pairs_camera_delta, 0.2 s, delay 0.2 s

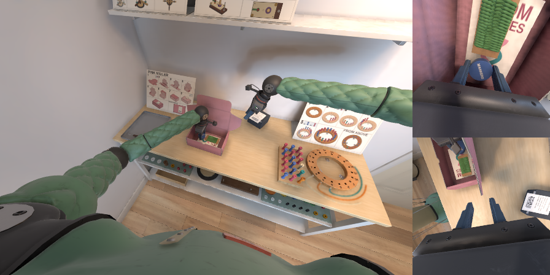R 232 -129 810, -32 50 80, 38 -70 60, 37. L -28 -14 1006, 1 63 78, -37 72 -58, 48. Head 8 50. Camera 800, 0 -63 -78

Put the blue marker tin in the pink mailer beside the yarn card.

R: position x=+1 y=+0 z=+0 | L: position x=+0 y=+3 z=+2 rotation rx=+0.1 ry=+0.0 rz=+0.0 grip=-12
